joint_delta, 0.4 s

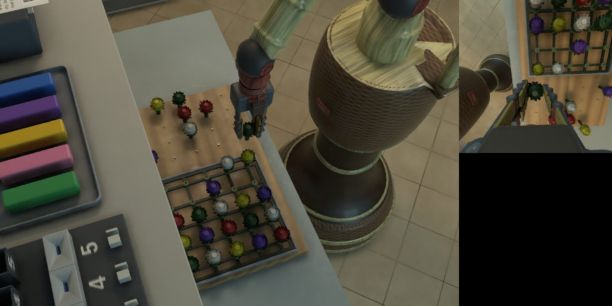R joints -5 4 36 104 -1 37 -74, 502 43 156, 0 -1 -100, 98 -18 0, 33. Torso joints 260. Camera 941 636 1272, -28 -43 -86, -86 51 2

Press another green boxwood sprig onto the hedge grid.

R421547493451507509573492
